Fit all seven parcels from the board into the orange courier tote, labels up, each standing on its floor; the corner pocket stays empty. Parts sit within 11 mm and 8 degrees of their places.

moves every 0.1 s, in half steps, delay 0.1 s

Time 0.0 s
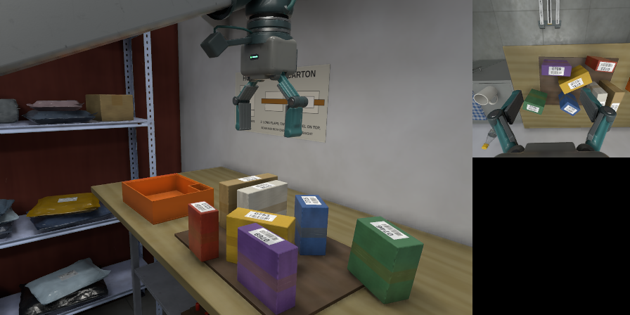C511 R512514370500600500439500579096e494466356

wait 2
R500502500e499500501
hold
R500502500e500500500
Re499498501
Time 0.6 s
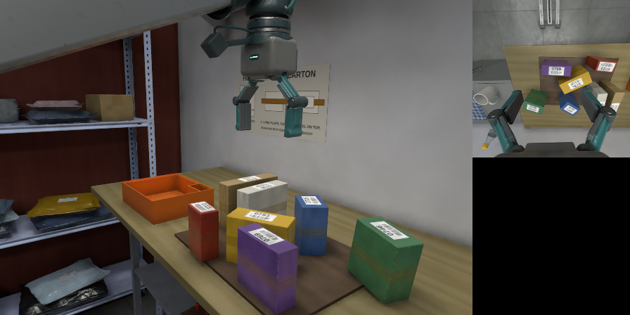C511 R512514370500600500439500579096e494466356

Re497494500
Re499496499
Re497496500
Re497496500
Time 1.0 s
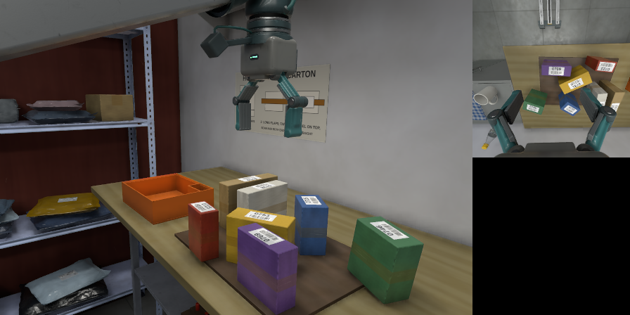C511 R512514370500600500439500579096e494465356

Re499494499
Re499496499
R500500500e500498500
Re497494500
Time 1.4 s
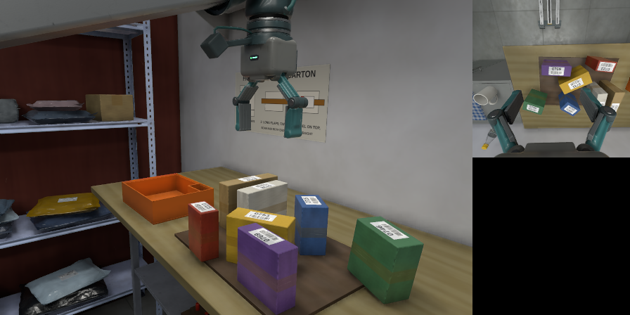C511 R512514370500600500439500579096e493465355

R500496500
hold
hold
hold
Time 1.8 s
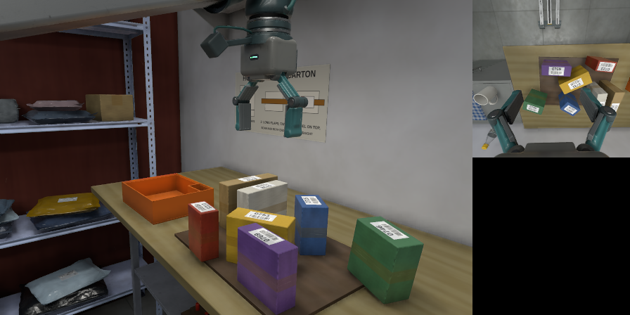C511 R512514370500600500439500579096e493464355

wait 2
R499500499
R497500497 B501500500
R494500497 B503500500
R494500497 B504500500
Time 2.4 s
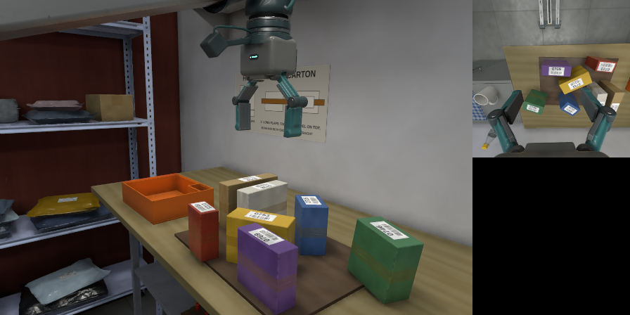C511 R512514370500600500439500579096e493464355

R493500496 B504500500
R490500493 B505500500
R489500491 B506500500
R489500491 B506500500
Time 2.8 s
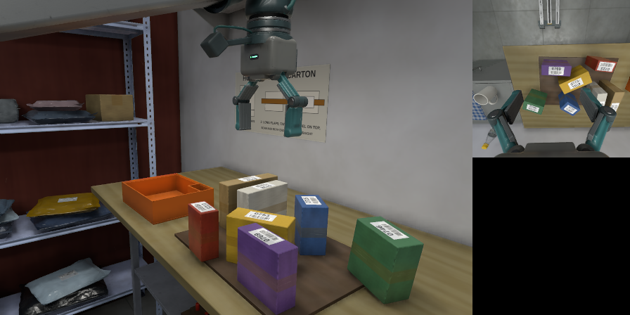C511 R512514370500600500439500579096e493464355

R486500491 B507500500
R482498487 B508500500
R482500487 B509499500
R482500487 B510499500
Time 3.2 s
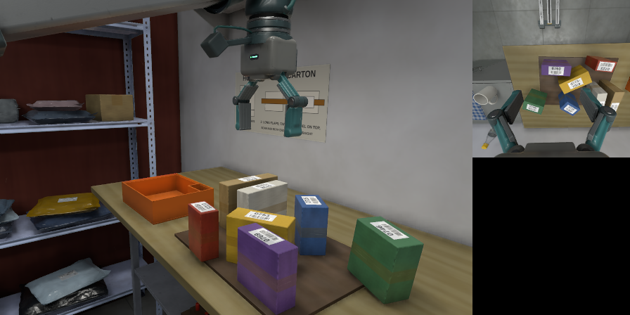C511 R512514370500600500439500579096e493464356

R479500484 B511500500
R478500485 B511500500
R476500484 B511500500
R477498481 B512500500
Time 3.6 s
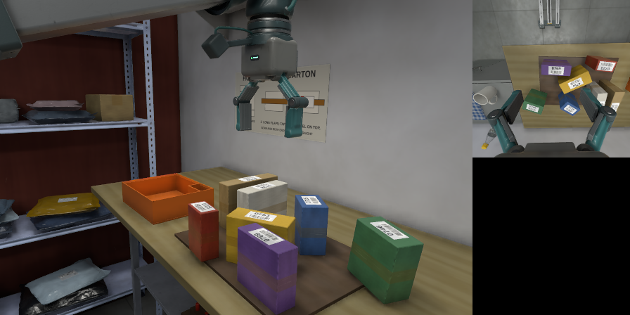C511 R513514370500600500439500579096e494464356

R474500481 B513500500
R474502481 B514500500
R472502479 B514499500
R471500478 B515499500
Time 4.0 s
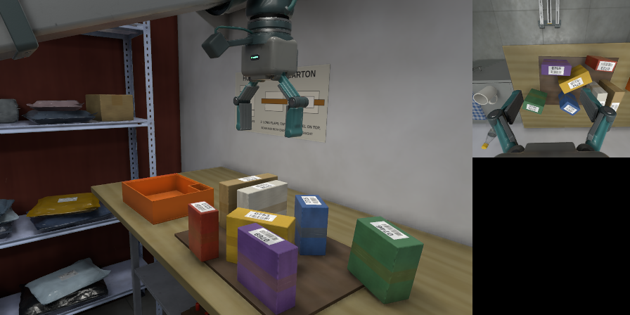C511 R513514370500600500439500579096e494464356

R470500476 B515500500
R468500478 B516500500
R468500478 B516500500
R468500475 B516500500
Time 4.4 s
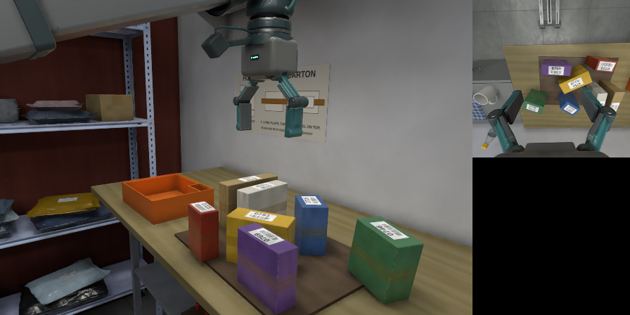C511 R513514370500600500439500579096e494465356

R467500476 B516500500
R467500474 B517500500
R467500474 B517499500
R468500475 B517499500
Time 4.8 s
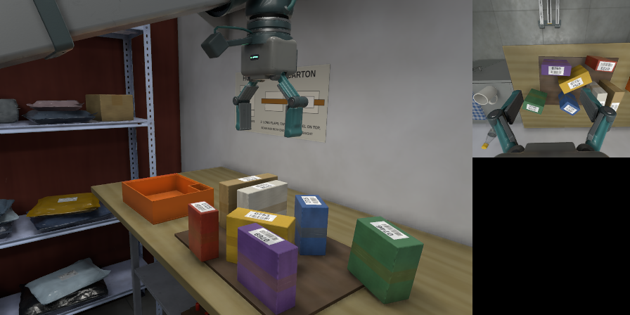C511 R513514370500600500439500579096e494465356

R465498475 B517500500
R464500476 B518500500
R464502473 B518500500
R465502472 B518500500
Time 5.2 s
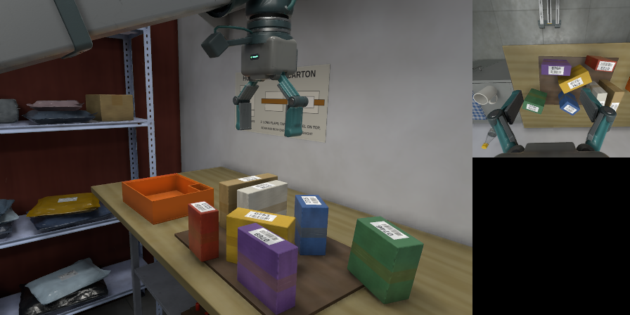C511 R513514370500600500439500579096e494465356

R464500473 B517499500
R465500475 B517499500
R467500474 B517500500
R465500475 B518500500
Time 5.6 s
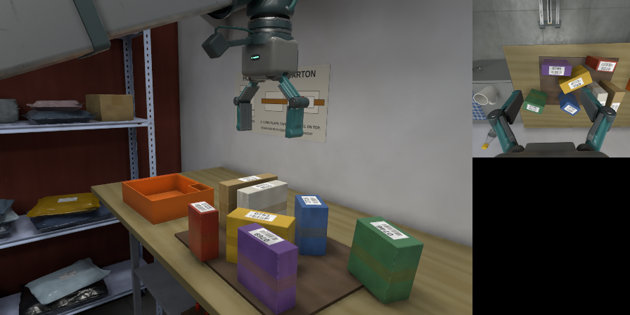C511 R513514370500600500439500579096e494466356

R465498475 B517500500
R467500474 B517500500
R467500476 B516499500
R467500476 B516499500
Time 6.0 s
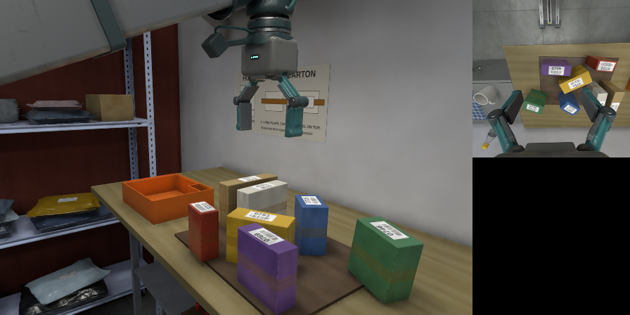C511 R513514370500600500439500579096e494466356

R470500476 B516500500
R468500478 B515500500
R469500479 B515500500
R472500477 B514500500
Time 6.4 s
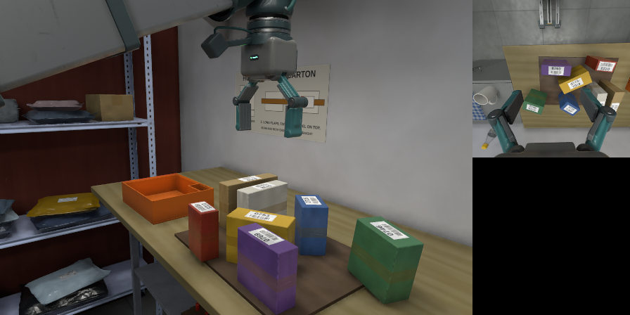C511 R513514370500600500439500579096e494466356

R472500479 B514500500
R474500481 B513500500
R474500481 B513499500
R475500482 B512499500
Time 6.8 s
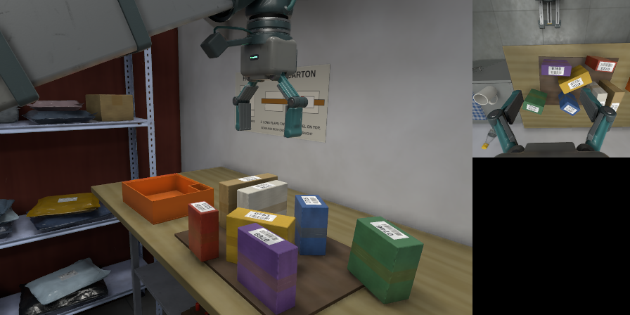C511 R512514370500600500439500579096e494467356

R478500482 B511500500
R478500485 B511500500
R479500484 B510500500
R482500484 B509500500
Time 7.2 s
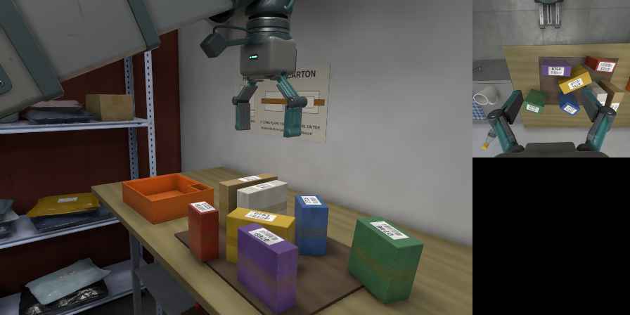C511 R512514370500600500439500579096e494467356

R482500487 B508500500
R483500488 B508500500
R486500491 B507500500
R489500491 B506500500
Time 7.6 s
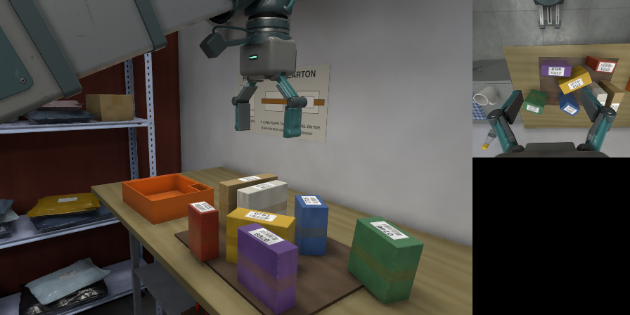C511 R512514370500600500439500579096e494467356

R489498491 B505500500
R490500493 B505500500
R492500494 B504500500
hold
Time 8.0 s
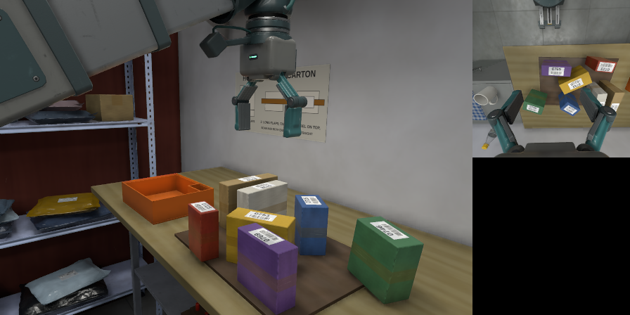C511 R512514370500600500439500579096e494467356

R496500496 B501500500
R497500497
hold
hold
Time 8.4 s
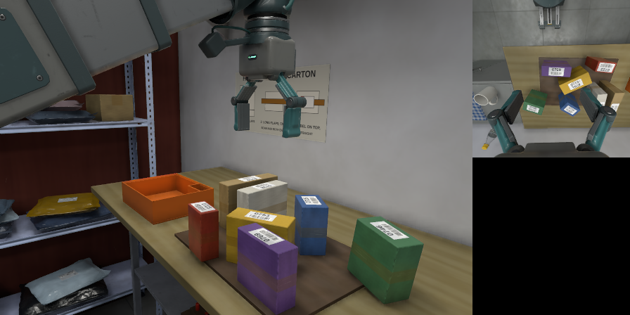C511 R512514369500600500439500579096e494467355

R500500500500500500465
R501504501500494500500
R500510503500486500500
R501516504500476500500
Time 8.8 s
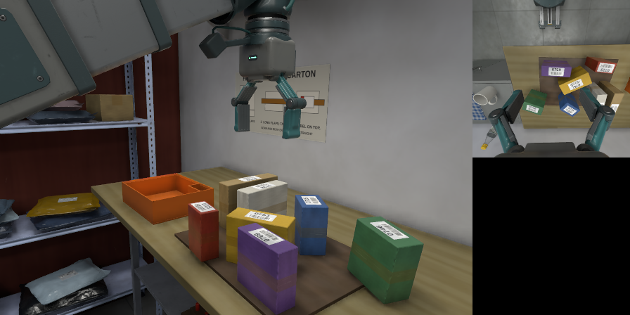C511 R512514370500600500437500578090e494467356

R501524507500466500500
R503528509500458500500
R503530509500456500500
R501530507500456500500
